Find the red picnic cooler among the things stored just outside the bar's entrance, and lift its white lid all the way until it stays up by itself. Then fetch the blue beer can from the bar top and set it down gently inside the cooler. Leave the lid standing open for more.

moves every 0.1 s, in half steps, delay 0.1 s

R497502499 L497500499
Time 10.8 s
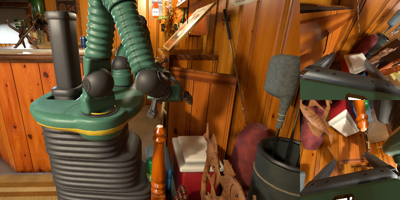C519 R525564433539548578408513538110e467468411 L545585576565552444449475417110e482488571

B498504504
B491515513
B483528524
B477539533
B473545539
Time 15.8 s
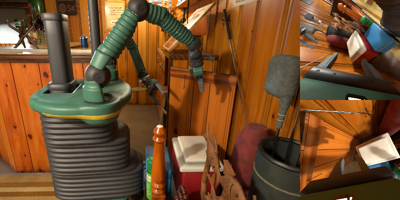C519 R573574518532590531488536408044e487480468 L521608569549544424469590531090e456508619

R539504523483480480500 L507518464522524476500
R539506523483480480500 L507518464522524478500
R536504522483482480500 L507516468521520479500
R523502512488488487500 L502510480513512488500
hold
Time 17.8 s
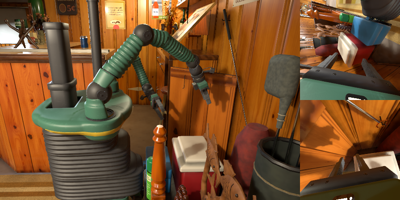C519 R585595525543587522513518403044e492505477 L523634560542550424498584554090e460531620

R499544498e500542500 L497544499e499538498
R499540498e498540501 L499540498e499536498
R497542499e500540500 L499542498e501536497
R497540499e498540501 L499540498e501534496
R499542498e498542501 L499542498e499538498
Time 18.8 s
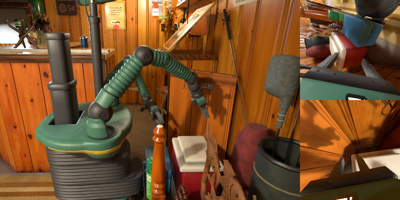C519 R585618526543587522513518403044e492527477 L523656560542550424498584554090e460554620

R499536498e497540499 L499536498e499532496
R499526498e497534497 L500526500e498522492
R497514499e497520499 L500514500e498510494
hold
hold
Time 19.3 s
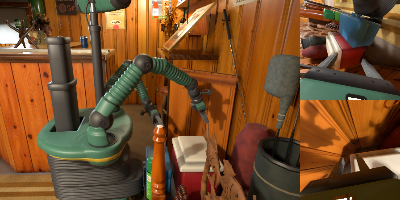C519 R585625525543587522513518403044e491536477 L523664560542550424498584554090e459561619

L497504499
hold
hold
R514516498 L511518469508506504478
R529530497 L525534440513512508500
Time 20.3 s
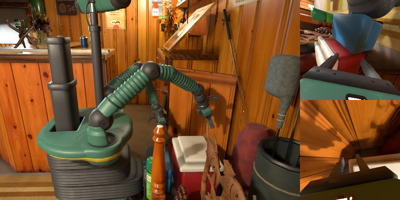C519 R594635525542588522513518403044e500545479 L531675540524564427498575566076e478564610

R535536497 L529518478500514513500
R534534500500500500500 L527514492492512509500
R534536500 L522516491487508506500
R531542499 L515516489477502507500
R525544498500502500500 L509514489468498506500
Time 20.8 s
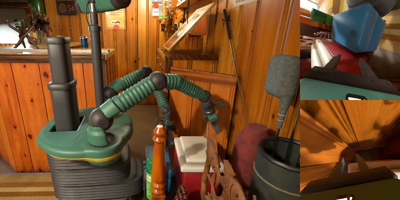C519 R603643525541589522512519403044e508556480 L537679535510563423499578563068e493569598

R514546498 L505512488464498505500
R504550499 L501508489461498504500
R499550498 L501506489463496501500
R497550497 L501506489462496499500
R489546497 L500504485461496498500
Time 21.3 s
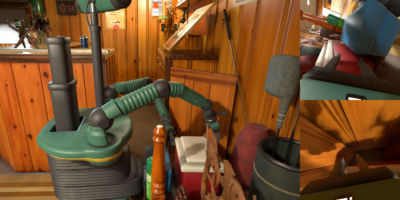C519 R607656525541589522511519402044e513566481 L538681532508536407495593535068e493590604

R478542497 L499504484461494498500
R477524493500504500500 L499502484461492498500
R481508487500508500500 L499500484463492497500
R484506490 L501498483463492497500
R486510494 L501498485466494498500
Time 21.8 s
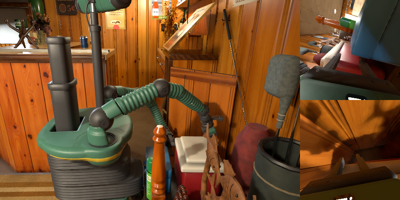C519 R603664524542588521508519402044e512566482 L538682528514498401496600498068e490614605

R487510498501500502500 L503500491479496498500
hold
L503500497498498501500
hold
hold
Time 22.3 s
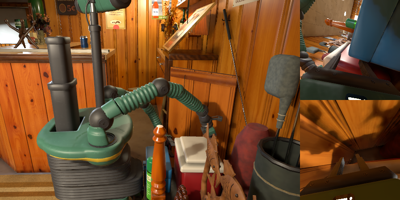C519 R602664523543588521508519402044e512565482 L538681526515484402497599484068e488626601

R487512500 L508498504502502499500
R485514499 L509494508501508497500
R483516499 L511492507501506497500
R481520500 L513492502501500497500
R479522498 L515490500
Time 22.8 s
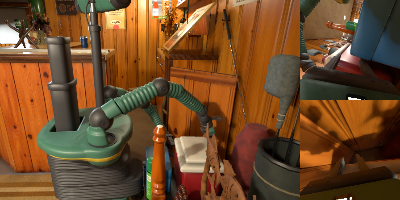C519 R602664523544588521508519402044e512564482 L538680527510484402499599484068e489627599

R477524499 L517490501502496499500
R475526500 L519490500501496497500
R472528498 L521488500501496496500
L523488501
R470530499 L523486501
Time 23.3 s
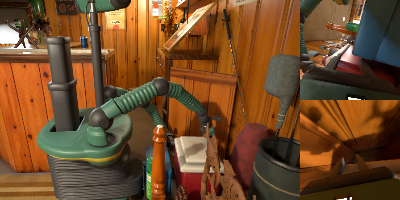C519 R602664523545587521508519402044e511564482 L538679527508485402500599484066e490625600

L525486500500492494500
R468530500 L525486500
hold
hold
L527490498498490494540
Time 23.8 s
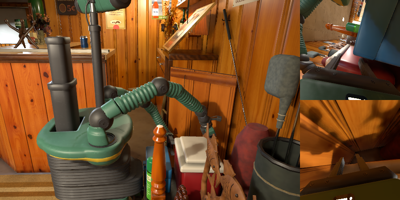C519 R602664523545587521508519402044e511564482 L538678527507485401500599485065e490624600

L530492495498490492540
L530490497497490490540
L533482498496490487529
L534488502
R499502498500500500500 L500502500500500500500
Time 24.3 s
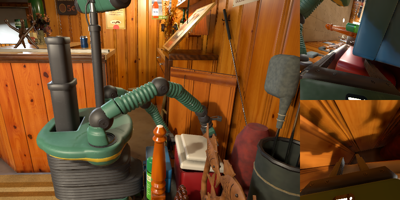C519 R603663523546587521508519402044e511564482 L538679526506485401499599485108e491625598

R497500499
hold
hold
hold
R483512499500500506500 L508496499501494502500
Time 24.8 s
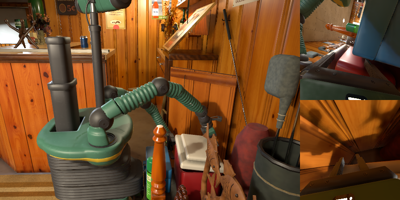C519 R603664523546586520508519402044e511564482 L538679526505485401499599485110e491626598

R470520497499502511500 L515492501500490506500
R472518496 L515490501499490511500
R480512498 L518488503500492515500
R489506499 L520482502501494516500
R496498501 L517476501501496516500
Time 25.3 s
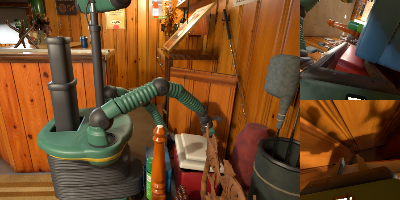C519 R603664522543588520506519402044e511564482 L539678526510486401489598485109e490623601

R506482500 L515466501501496516500
R513462500501498502500 L513458502504496518500
R514428498 L509448503509496516500
R509408495 L508440504513494515500
R501396491499500498500 L507432502512494517500
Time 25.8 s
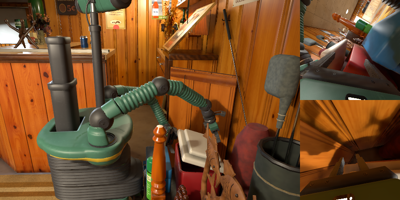C519 R605653522542589520506519402044e511563481 L542667527515494401474596490109e491610605

R493396485 L509426501510494518500
R488396483501500496500 L511418501511492513500
R485398480 L511414503511490509500
R485398478499500496500 L504414501514488510500
R481400474499502496500 L499416496515484514500
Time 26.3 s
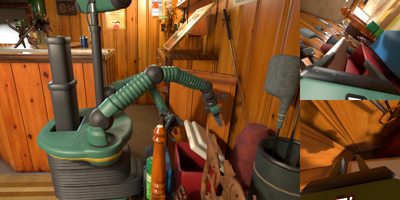C519 R603625519544587520507519402044e504548477 L545647528523508403461592498109e487582610

R473408462498506492500 L510424491516480518500
R465420448494510489500 L527434485516478518500
R454442433493514483500 L541444477518478517500
R447462418490518480500 L549456470518480517500
R441472414487520479500 L557484455516480516500
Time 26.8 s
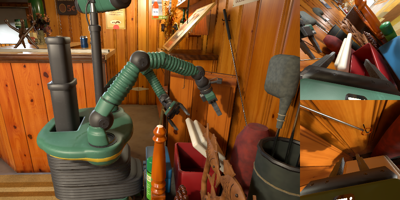C519 R596606508553584514502515401044e488532472 L550630525536526410447585503110e478553603

R441478412487522479500 L564512444516480516500
R441482412488524481500e417464478 L566530437516480516500e542494447
R438480411488524481500 L561530441515482514500e542500449
R437478409487522479500 L536520461509488508500e525502467
R438480411485522480500 L515508487
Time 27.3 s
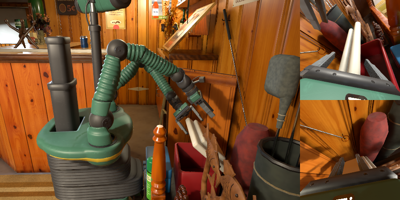C519 R579598483570571492483506402044e465520467 L567632510545545423434575505110e485548589

R438480411485524480500 L503504501
R442480418487522479500
R464486446491514486500
hold
hold
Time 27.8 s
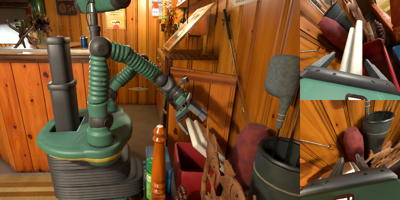C519 R566593464577558475469501405044e450517454 L568632509546545424434575504110e487548587

hold
R497502499
hold
L497502499
hold
L497502499
